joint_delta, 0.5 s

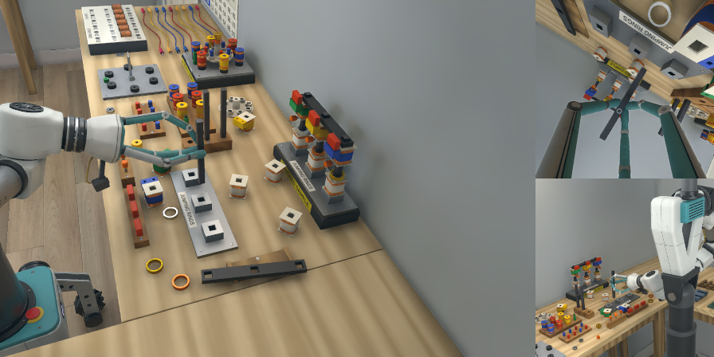R joints 8 49 -71 113 -54 -70 15, 499 -199 130, 94 -12 -31, 12 99 -2, 6, tips 0 -15 199, 3 4 199, -7 4 198. Torso joints 498. Base. Camera 285 -829 630, 39 65 -65, 89 -45 8

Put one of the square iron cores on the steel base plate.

R448643532501463554632494t500511497i493488495m504494498 B500500500
